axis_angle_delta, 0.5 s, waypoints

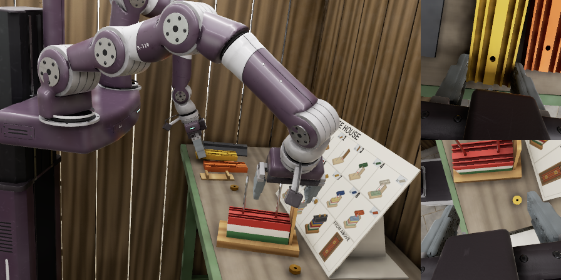R 543 -284 202, -6 58 -81, 99 11 0, 94. L 315 369 35, 38 7 -92, 17 -99 0, 57. Base. Camera 440 -1078 555, -6 95 -31, 99 10 9

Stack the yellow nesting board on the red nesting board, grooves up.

right position: 0.0 -0.1 0.0
left position: 3.2 -7.0 9.2; rotation: -0.72 -0.49 -0.50 13.3; gripper: 4.8
base: 0.0 0.0 0.0
